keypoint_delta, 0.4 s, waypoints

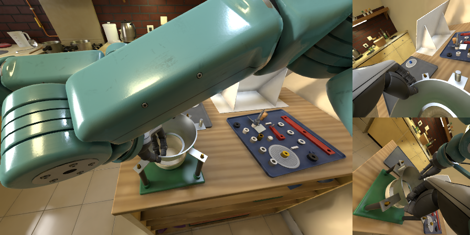R -44 279 168, 26 96 -5, 21 0 98, 1, tips 15 37 124, 24 54 125, 6 52 124. L -10 276 321, 26 96 -6, -21 0 -98, 0, tips 15 -40 124, 23 -52 126, 7 -51 124. Base. Camera 1300, 0 67 74, 100 0 0

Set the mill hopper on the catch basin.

R500501500499500493501500506t500496500i500503500m500503500 L500500499499500497501500506t500504500i500497500m500497500 B500500500
